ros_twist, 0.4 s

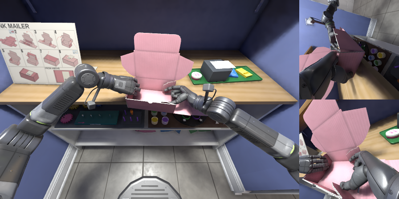R 503 -79 885, 11 89 -44, 99 -12 0, 52, tips 16 1 124, 16 92 125, 6 43 74, -10 40 66, -22 39 59. L 547 88 877, 62 -16 -77, 25 97 0, 5, tips 13 -37 124, 21 -57 125, 4 -57 124, -12 -55 121, -27 -56 109. Base. Head 0 40. Camera 155 0 1266, 66 0 -76, 0 -100 0

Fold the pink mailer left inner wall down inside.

right_twist: {linear: {x: -0.010, y: -0.084, z: 0.014}, angular: {x: -0.08, y: 0.02, z: -0.06}}
right_gripper: {position: 0.054}
right_thumb: {thumb_x: -0.002, thumb_y: -0.004, thumb_z: 0.001}
right_index: {index_x: 0.000, index_y: 0.000, index_z: 0.000}
right_middle: {middle_x: 0.000, middle_y: 0.000, middle_z: 0.000}
right_ring: {ring_x: 0.000, ring_y: 0.000, ring_z: 0.000}
right_little: {little_x: 0.000, little_y: 0.000, little_z: 0.000}
left_twist: {linear: {x: 0.000, y: 0.000, z: 0.000}, angular: {x: 0.00, y: 0.00, z: 0.00}}
left_gripper: {position: 0.000}
left_thumb: {thumb_x: 0.000, thumb_y: 0.000, thumb_z: 0.000}
left_index: {index_x: 0.000, index_y: 0.000, index_z: 0.000}
left_middle: {middle_x: 0.000, middle_y: 0.000, middle_z: 0.000}
left_ring: {ring_x: 0.000, ring_y: 0.000, ring_z: 0.000}
left_little: {little_x: 0.000, little_y: 0.000, little_z: 0.000}
cmd_vel: {linear: {x: 0.000, y: 0.000}, angular: {z: 0.000}}
head: {pan: 0.00, tilt: 0.00}
